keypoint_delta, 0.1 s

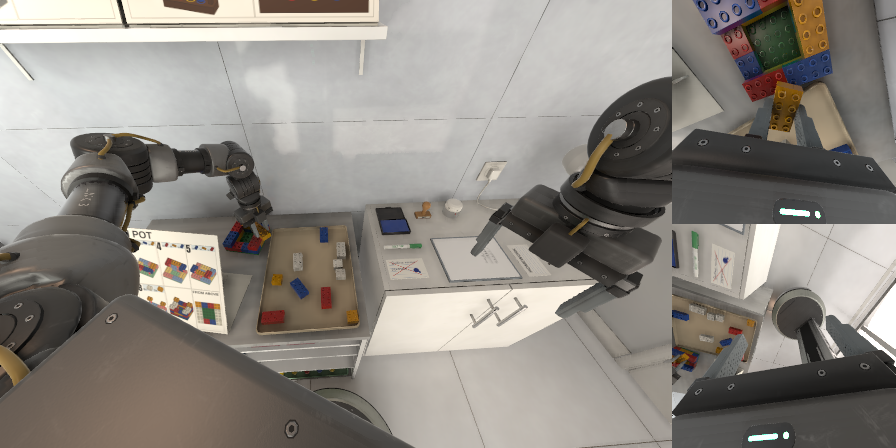R 263 285 167, 0 100 0, 60 0 -80, 110. L -269 603 535, 0 100 0, 67 0 74, 30. Base. Camera 688, 0 73 68, 100 0 0

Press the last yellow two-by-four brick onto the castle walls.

R500500500 L465500490484501498516500503
